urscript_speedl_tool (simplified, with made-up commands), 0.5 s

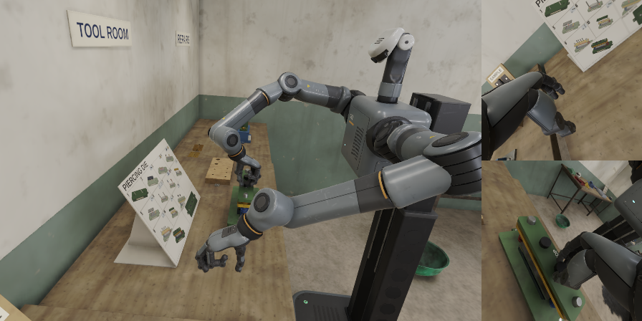R 51 490 974, -3 100 0, 88 2 47, 19, tips 17 29 123, 25 64 124, 6 65 124, -13 40 60. L -15 520 560, 0 100 0, 100 0 -6, 65, tips 17 -6 123, 27 -87 125, 6 -87 125, -13 -40 66. Base. Camera 633, 2 38 92, 100 -6 0

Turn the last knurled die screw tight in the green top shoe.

right: speedl(in_tool([-0.001, 0.004, 0.000, 0.00, 0.02, 1.97]), a=5)
right: rq_move(244)
right: set_thumb([-0.002, -0.007, 0.001])
right: set_index([0.000, 0.003, 0.001])
right: set_middle([0.000, 0.005, 0.001])
right: set_ring([0.000, 0.004, -0.003])
left: speedl(in_tool([0.000, 0.000, 0.000, 0.00, 0.00, 0.00]), a=5)
left: rq_move(82)
left: set_thumb([0.000, 0.000, 0.000])
left: set_index([0.000, 0.000, 0.000])
left: set_middle([0.000, 0.000, 0.000])
left: set_ring([0.000, 0.000, 0.000])
set_base([0.000, 0.000, 0.000])
